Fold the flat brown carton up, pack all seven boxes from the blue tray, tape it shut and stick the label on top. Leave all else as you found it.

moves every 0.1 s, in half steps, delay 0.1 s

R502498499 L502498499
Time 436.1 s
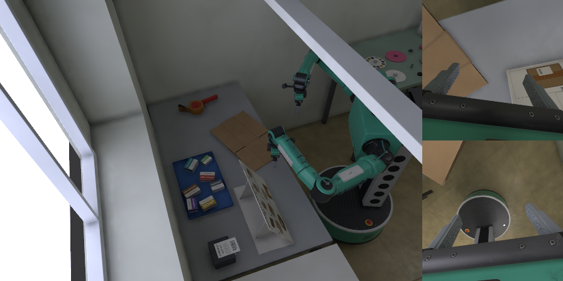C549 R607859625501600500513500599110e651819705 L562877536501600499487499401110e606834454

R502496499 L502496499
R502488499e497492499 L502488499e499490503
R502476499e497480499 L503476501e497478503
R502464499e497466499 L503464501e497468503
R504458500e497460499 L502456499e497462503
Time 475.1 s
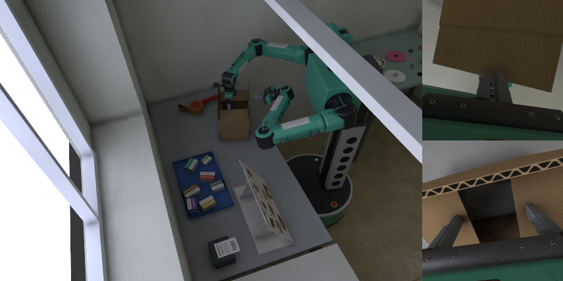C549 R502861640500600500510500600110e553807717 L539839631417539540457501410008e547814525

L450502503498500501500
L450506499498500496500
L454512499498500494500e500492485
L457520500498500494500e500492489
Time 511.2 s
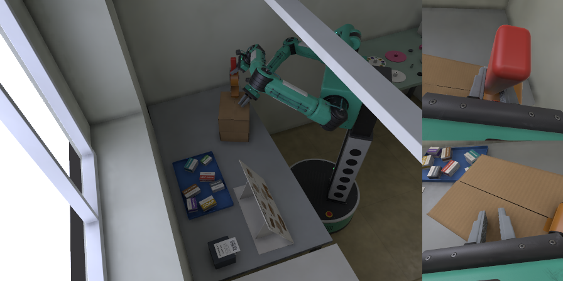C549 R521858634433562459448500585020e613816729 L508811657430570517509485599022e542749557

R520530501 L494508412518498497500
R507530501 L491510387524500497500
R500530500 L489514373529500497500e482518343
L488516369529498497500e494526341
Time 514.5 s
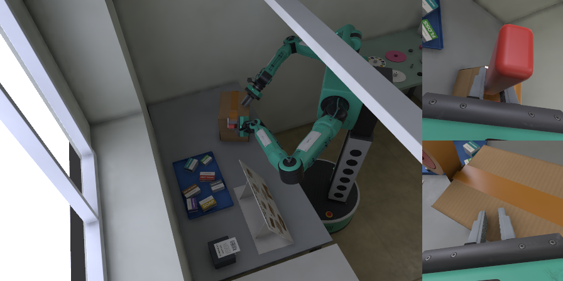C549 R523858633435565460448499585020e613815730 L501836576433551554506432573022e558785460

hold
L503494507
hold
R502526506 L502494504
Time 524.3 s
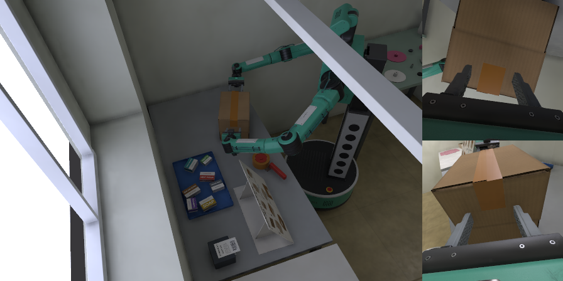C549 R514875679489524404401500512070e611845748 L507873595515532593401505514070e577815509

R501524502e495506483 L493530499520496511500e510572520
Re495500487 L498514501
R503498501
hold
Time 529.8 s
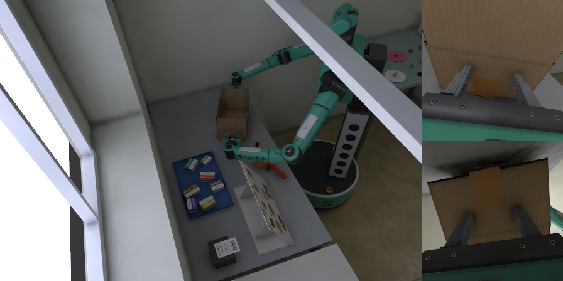C549 R512891675489526404599500489070e606846739 L506890605510526596599500489070e584846520

R503510490 L507512512
hold
R500498489 L505500513500504500500
R500496489
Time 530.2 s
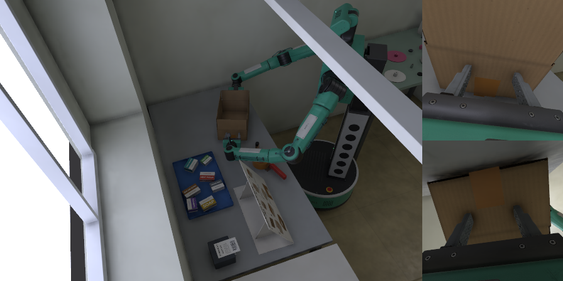C549 R513893675489526404599500488070e606846738 L506892605510526596599500489070e583847521

hold
hold
R506486509 L508486493
R511474526 L507472474
R511456539 L503450464
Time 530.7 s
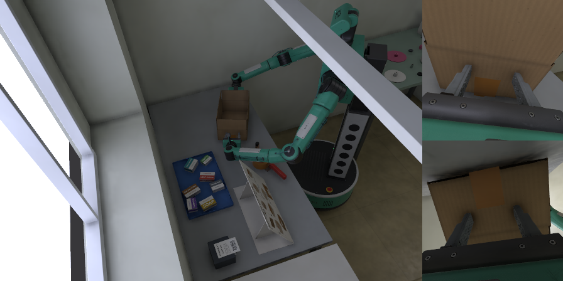C549 R513891676489526404599500488070e607846741 L506891603511526596599500489070e584845519

R511438537 L502430467e499462470
R509420527 L501408476e499452466
R507412517 L500390485
R506408509 L502376495
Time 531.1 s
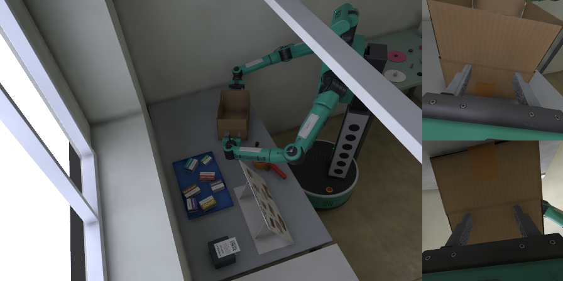C549 R514878683488526404599500488070e611842751 L506876597512526596599500488070e585836512

R506408504e498462531 L504372498
R505408502 L504368500
R505408502 L505368502
R504410500 L503368503
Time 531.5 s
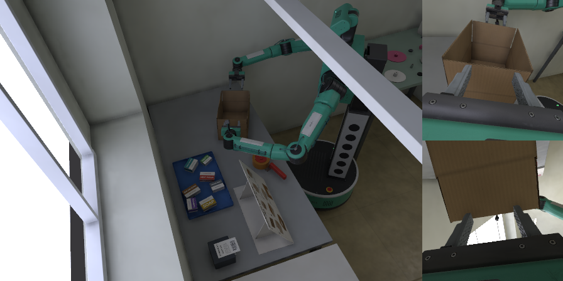C549 R514859683488526404599500487070e611834758 L506850597512526596599500488070e585825506

R503416503 L503378501
R504446500 L504422500e492476497
R503476501 L504468500e494488500
hold
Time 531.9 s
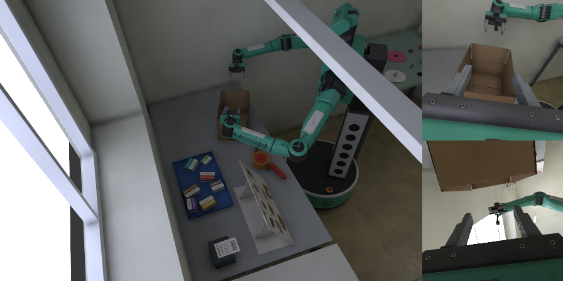C549 R515846683488526404599500488070e611830761 L506830597512526596599500488070e585819504

hold
hold
R505498502
hold
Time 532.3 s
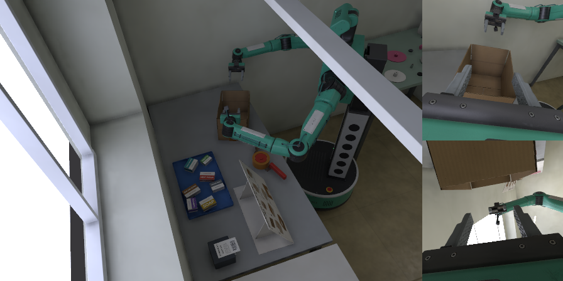C549 R514846683488526404599500488070e611830761 L506830597512526596599500488070e585819504

hold
hold
B501502501
B503506504
L503498501 B507514508
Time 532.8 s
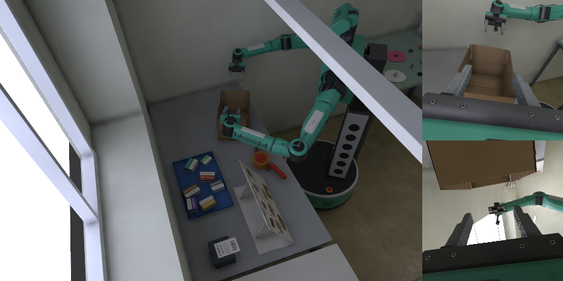C549 R514845683488525404599500488070e610830760 L506830596512526596599500488070e584819503

B510522513
B514530518
B516536523
B519543526
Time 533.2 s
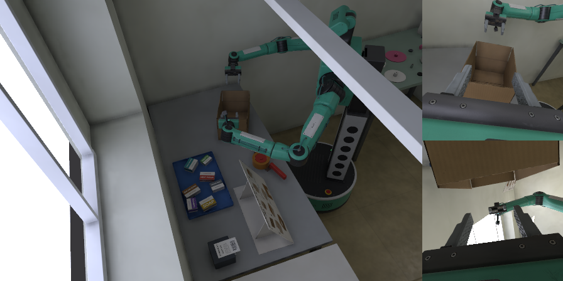C549 R505846668492525404600500492070e595830747 L500830581507526596600500492070e582819489

B522549529
B524554533
B526559536
B527562538
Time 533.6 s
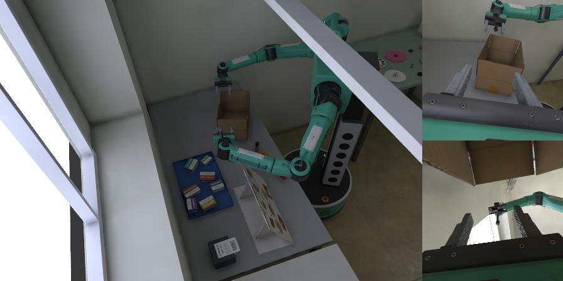C549 R487846636501525403600500501070e569830721 L490830549499526597600500501070e580819463

B529565540
B529567541
B530569542
B529568542
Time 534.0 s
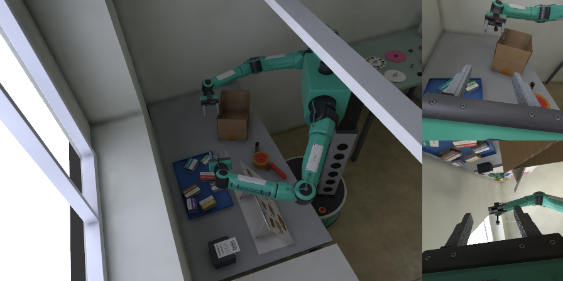C549 R469846591512525404599500512070e540830685 L482830505488526596599500513070e581819430

B529567541
B528565540
B528564539
B526560536
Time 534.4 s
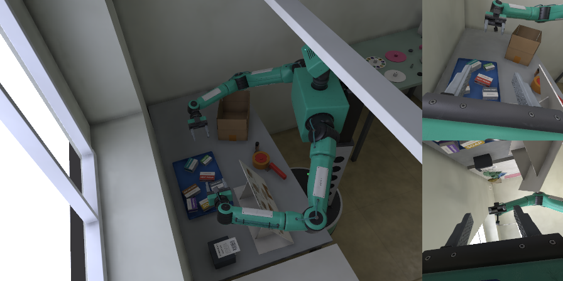C549 R456846544523526406597500524070e516830646 L479830460477526594597500524070e587819398

B524555533
B522549531
B520544528
B517538523
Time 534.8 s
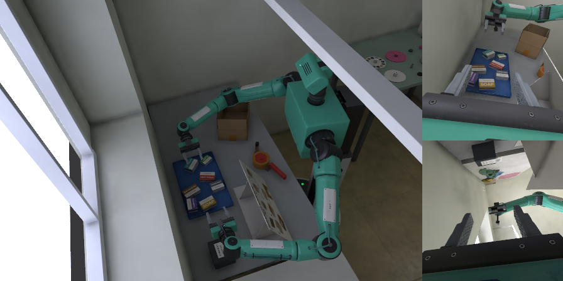C549 R449846505532526409594500533070e500830615 L480830423468526591594500533070e593819374

B514531519
B511524515
B508516510
B504509505
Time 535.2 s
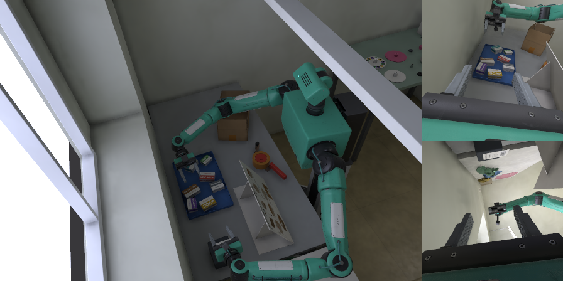C549 R448846483537526411592500538070e493830598 L483830404463526589592500538070e597819361

L502496506
hold
hold
hold
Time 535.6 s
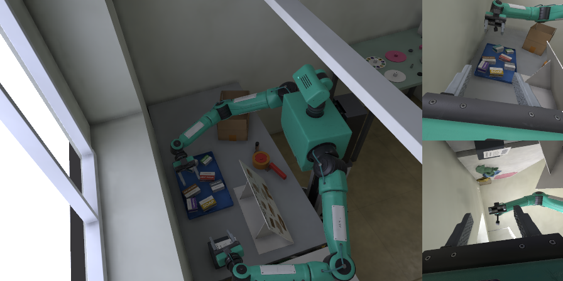C549 R447845482537525411592500538070e493830597 L483830403463526589592500539070e597819361

hold
hold
hold
hold
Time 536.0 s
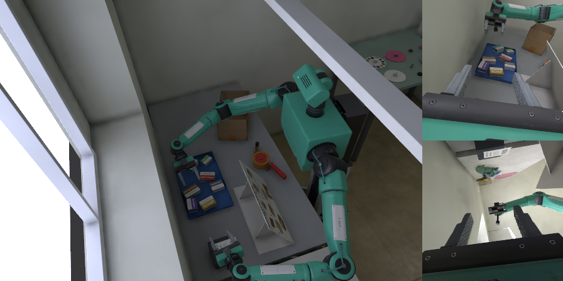C549 R447846481537526411592500538070e493830597 L483830402463526589592500539070e597819361

hold
hold
R500526515508486529500
R496556528516472560500
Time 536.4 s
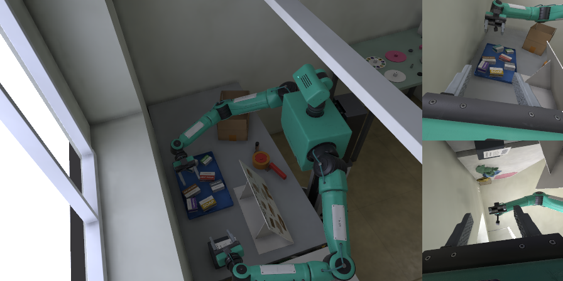C549 R447846482537526411592502539070e492829596 L483830402463526589592500539070e597819361

R490568534520462572500
R491570536522458571500
R489566537522452569500e484460476
R490566539523450566500
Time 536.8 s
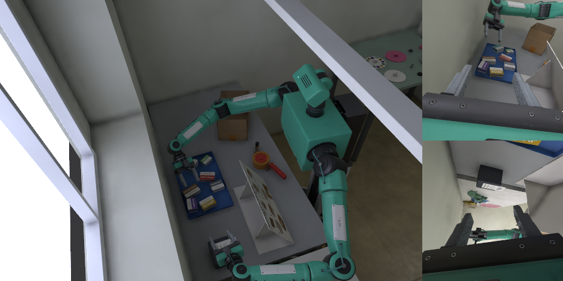C549 R446860488539559429568535565070e490822593 L483830402463526589592500539070e597819361

R488564539523448562500
R490566539524444559500
R488564539525440557500
R485564538526438552508
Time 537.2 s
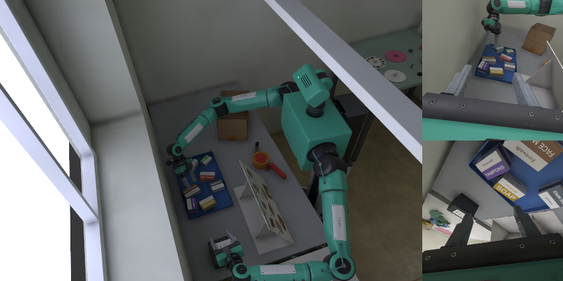C549 R443874496530585455518541589070e488818590 L483830402463526589592500539070e597819361

R485560538528438549500e493480473
R483560539531436546500e495482472
R483558539533436543500e494484470
R485554538533440538500
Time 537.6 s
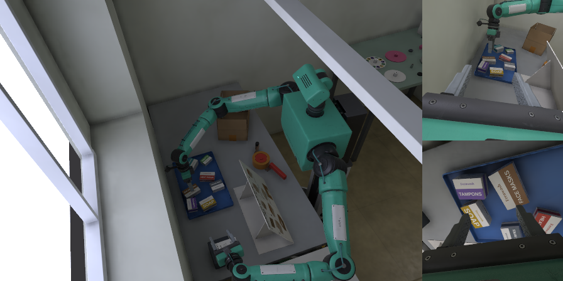C549 R440888504512598485465518592078e486814586 L483830402463526589592500539070e597819361

R491530525522462523500
R500512511510484509500
hold
hold
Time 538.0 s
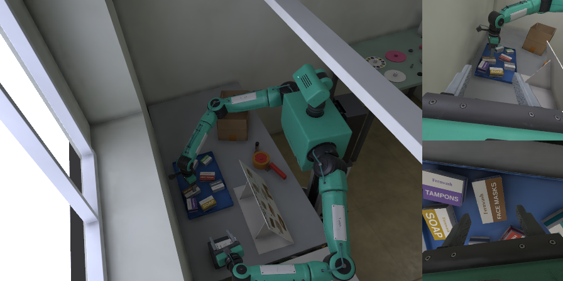C549 R438893508499600500443499582078e486813584 L483830402463526589592500539070e597819361

R501530497
R500562496
R503578497
R500564500
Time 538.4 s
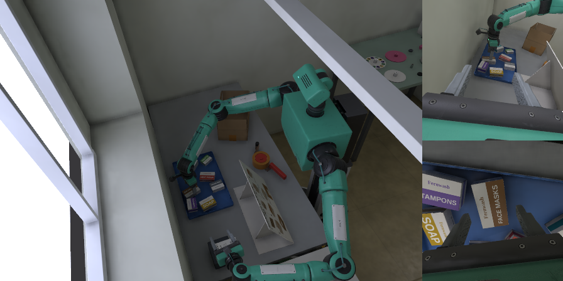C549 R438902507500600501443499582078e488819580 L483830402463526589592500539070e597819361

R501538502
R502512504
hold
R503498501498500501474
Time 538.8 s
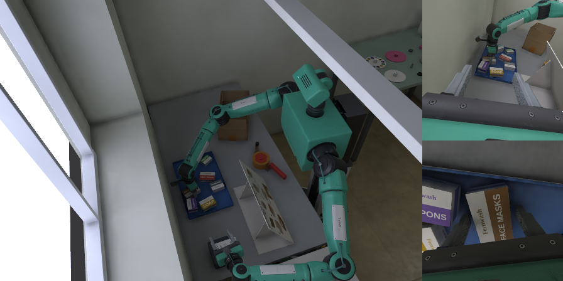C549 R438909507500600500443499582078e488822579 L483830402463526589592500539070e597819361

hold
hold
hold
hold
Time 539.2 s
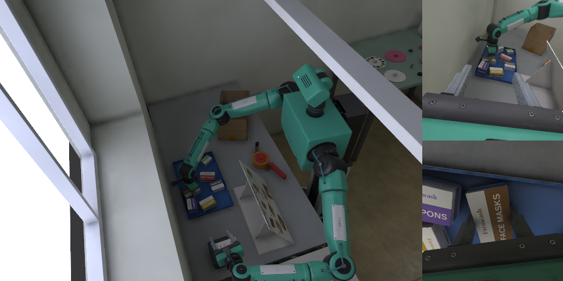C549 R438909507499600500443500582054e488822579 L483830402463526589592500539070e597819361

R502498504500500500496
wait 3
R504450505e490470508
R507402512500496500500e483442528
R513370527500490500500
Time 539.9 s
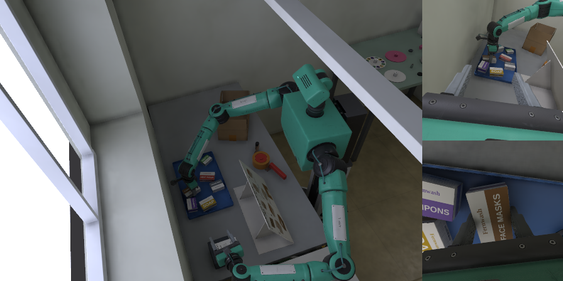C549 R438900508499600500442500582055e487816583 L483830402463526589592500539070e597819361

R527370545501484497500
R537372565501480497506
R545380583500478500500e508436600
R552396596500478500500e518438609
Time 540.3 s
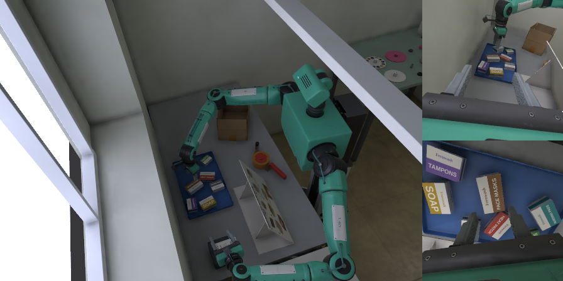C549 R445874519499600500432500573052e487803601 L483830402463526589592500539070e597819361

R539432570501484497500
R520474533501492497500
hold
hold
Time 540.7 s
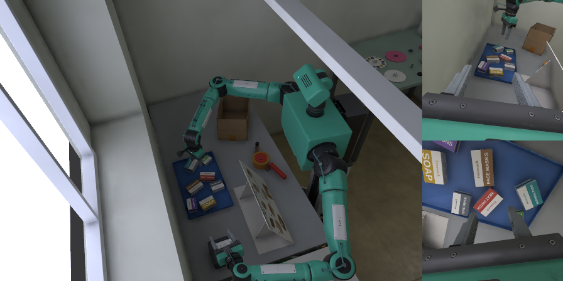C549 R450866528500600500427500568052e489797611 L483830402463526589592500539070e597819361

hold
hold
R488550477500506500516
R473604449500512500526
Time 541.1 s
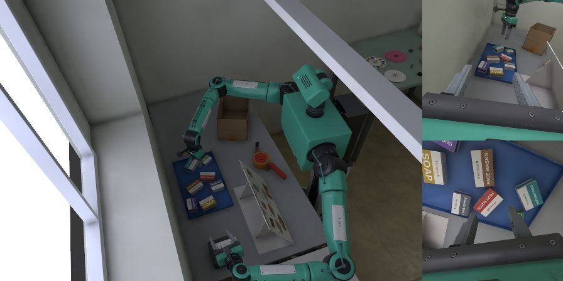C549 R449868526500600500428500569066e489799609 L483830402463526589592500539070e597819361

R467636434500516500500e486572406
R466624438498516501500
R482578462
R495528489499504503500
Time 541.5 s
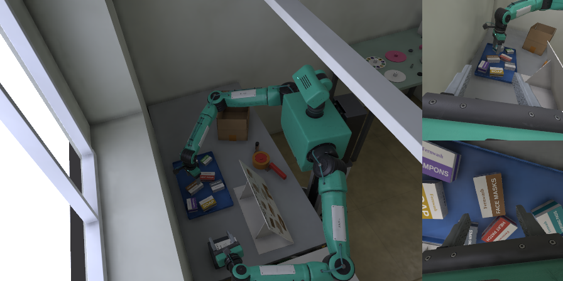C549 R443893514501600500435500576078e487812593 L482830402463526589592500539070e597820361

R501500502
hold
R502504499
R501534502
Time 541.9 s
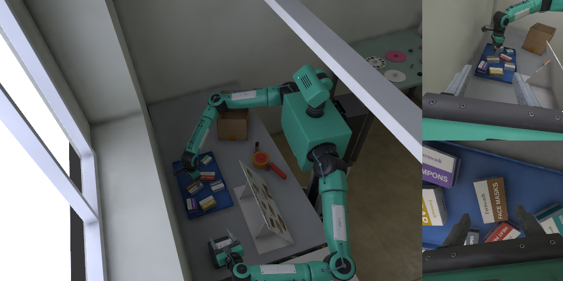C549 R443893514499600500435500576078e487813593 L483830402463526589592500539070e597820361

R502562504
R500574506500502500500
R502564504e505532476
R503538501
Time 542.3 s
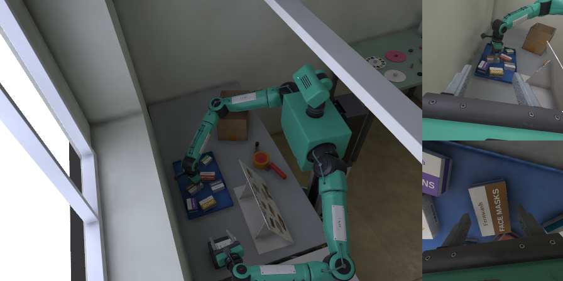C549 R443907515500600500436500577078e488820590 L483830402463526589592500539070e597820361

R503512501
hold
R502498504498500501474
hold
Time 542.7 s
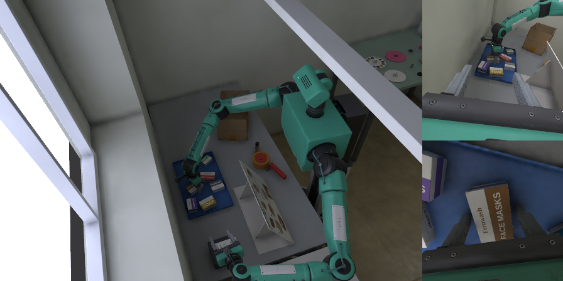C549 R443909515499600500436500577072e488820589 L483830402463526589592500539070e597819361

hold
hold
hold
R503498501500500500496
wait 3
R502454506500498500500
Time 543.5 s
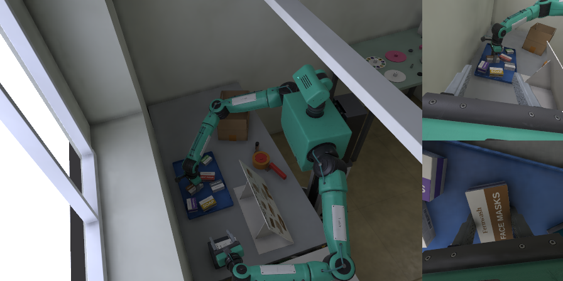C549 R443909515499600500436500577054e488820590 L483830402463526589592500539070e597819361

R505408511500496500500
R512376523500492500500
R525376540502486499500e497434557
R532374558500482500500e504430574
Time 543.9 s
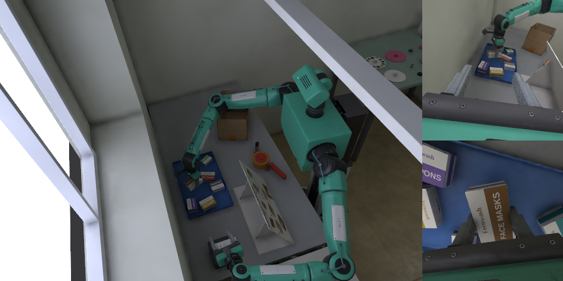C549 R444891517499600500433500574054e487809599 L483830402463526589592500539070e597819361

R538382573499480498500e513434585
R547394589501480497500e523444594
R553404599502480499500e533448603
R558416606502480499500 Le492504501
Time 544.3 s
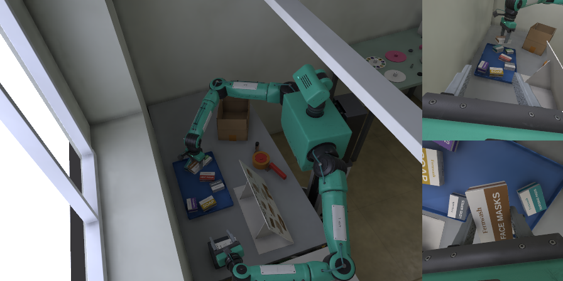C549 R453867532499600500423500564054e492796619 L483830402463526589592500539070e597820361

R564426614501480497500e556470611
R566436620499480498500e567478613 Le496490502
R568452626499478498500e581488614
R567458628502478499500e589488607
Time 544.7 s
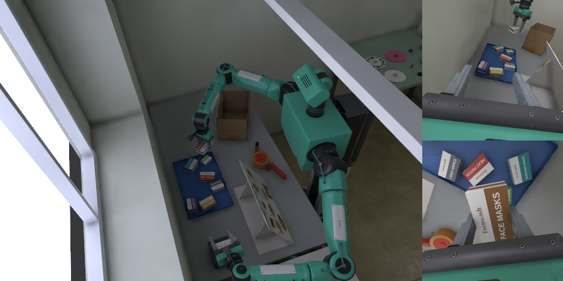C549 R466853555499600499415500552054e507791643 L483830402463526589592500539070e597819361

R569464627502480499500e601494606
R572472629501480497500e612498599
R572480630501478497500e621502591
R570490631502478499500
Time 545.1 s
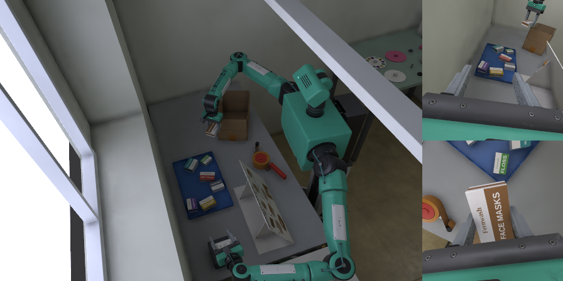C549 R480846581499600499408500539054e530790664 L483830402463526589592500539070e597819361

R570496631500480500500
R570506629499480498500
R569514627499480498500
R569528623502480499500
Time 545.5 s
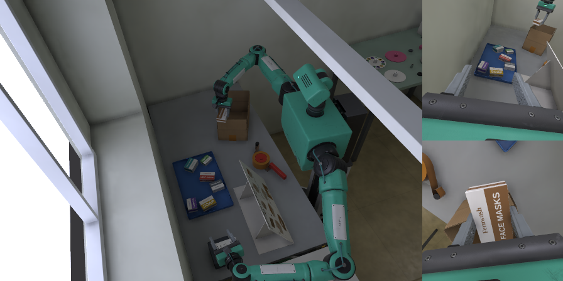C549 R494846607500600499403500524054e562793677 L483830402463526589592500539070e597819361

R563536613502482499500e639514519
R542526571500488500500
R516508528
R501500502502498499500
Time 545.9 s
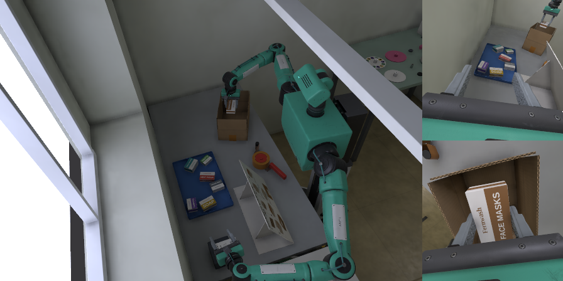C549 R505852626499600499401499514054e582795680 L483830402463526589592500539070e597819361

hold
R501506497
R507540491
R508582484500498500500
